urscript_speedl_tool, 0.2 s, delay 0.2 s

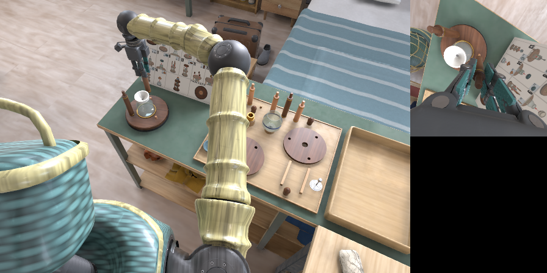R -292 843 894, 0 100 -1, 29 1 96, 20. Camera 1065, -2 84 55, 100 2 0

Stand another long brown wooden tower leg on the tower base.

speedl(in_tool([0.001, 0.001, 0.051, 0.00, 0.00, 0.00]), a=5)
rq_move(255)
